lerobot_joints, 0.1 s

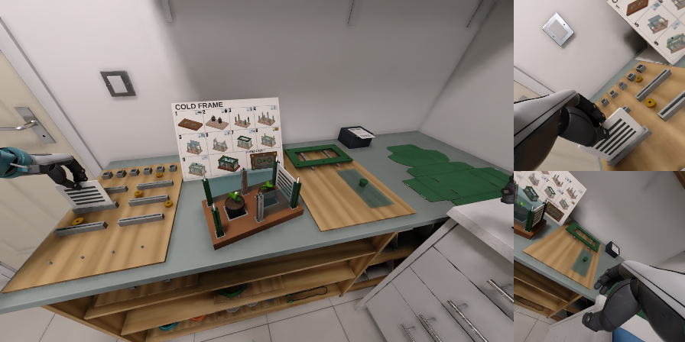R joints 136 95 -90 121 90 -85 23, 425 -427 1051, 0 0 -100, 100 6 0, 46, tips 15 16 124, 24 77 125, 6 77 125. L joints 129 92 -112 98 71 -56 28, 518 565 936, 9 3 -100, -95 -29 -10, 0, tips 15 -41 124, 23 -54 125, 6 -54 125. Torso joints 205. Base. Head 6 37. Camera 199 9 1271, 79 8 -61, 10 -99 0
{"right_j1.pos": 135.5, "right_j2.pos": 95.2, "right_j3.pos": -89.8, "right_j4.pos": 120.8, "right_j5.pos": 90.2, "right_j6.pos": -85.3, "right_j7.pos": 22.5, "right_grip.pos": 48, "right_thumb_x.pos": 15.0, "right_thumb_y.pos": 16.4, "right_thumb_z.pos": 124.3, "right_index_x.pos": 23.8, "right_index_y.pos": 77.3, "right_index_z.pos": 125.4, "right_middle_x.pos": 6.5, "right_middle_y.pos": 77.5, "right_middle_z.pos": 125.3, "left_j1.pos": 128.8, "left_j2.pos": 92.3, "left_j3.pos": -111.6, "left_j4.pos": 98.2, "left_j5.pos": 70.6, "left_j6.pos": -55.8, "left_j7.pos": 28.4, "left_grip.pos": 0, "left_thumb_x.pos": 14.8, "left_thumb_y.pos": -41.4, "left_thumb_z.pos": 123.9, "left_index_x.pos": 23.4, "left_index_y.pos": -54.5, "left_index_z.pos": 124.9, "left_middle_x.pos": 5.7, "left_middle_y.pos": -54.4, "left_middle_z.pos": 124.6, "t1.pos": 204.9, "forward.pos": 0.0, "left.pos": 0.0, "turn_left.pos": 0.0, "pan.pos": 5.8, "tilt.pos": 37.3}

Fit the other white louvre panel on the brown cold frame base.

{"right_j1.pos": 135.5, "right_j2.pos": 95.2, "right_j3.pos": -89.8, "right_j4.pos": 120.8, "right_j5.pos": 90.2, "right_j6.pos": -85.3, "right_j7.pos": 22.5, "right_grip.pos": 48, "right_thumb_x.pos": 15.2, "right_thumb_y.pos": 16.3, "right_thumb_z.pos": 124.3, "right_index_x.pos": 23.7, "right_index_y.pos": 76.7, "right_index_z.pos": 125.3, "right_middle_x.pos": 6.5, "right_middle_y.pos": 77.7, "right_middle_z.pos": 125.3, "left_j1.pos": 131.0, "left_j2.pos": 91.3, "left_j3.pos": -106.9, "left_j4.pos": 98.3, "left_j5.pos": 73.2, "left_j6.pos": -62.3, "left_j7.pos": 26.1, "left_grip.pos": 0, "left_thumb_x.pos": 17.0, "left_thumb_y.pos": -55.9, "left_thumb_z.pos": 118.3, "left_index_x.pos": 22.0, "left_index_y.pos": -48.2, "left_index_z.pos": 122.4, "left_middle_x.pos": 5.4, "left_middle_y.pos": -47.6, "left_middle_z.pos": 121.0, "t1.pos": 204.9, "forward.pos": 0.0, "left.pos": 0.0, "turn_left.pos": 0.0, "pan.pos": 5.9, "tilt.pos": 37.3}
